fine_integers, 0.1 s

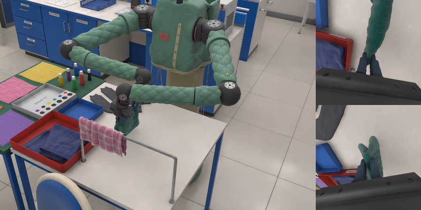R 606 20 159, 10 -21 -97, 1 98 -21, 12. L 760 24 159, -3 -21 -98, -1 98 -21, 10. Base. Camera 1940 863 1242, -74 -38 -56, -48 87 4
60632,2029,15851,61,30225,-3198,1218,75996,2382,15852,36,-30922,3215,964,0,0,0

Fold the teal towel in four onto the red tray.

60687,1618,16007,-205,30217,-3198,718,75967,2202,15989,294,-31009,3264,639,0,-3,1
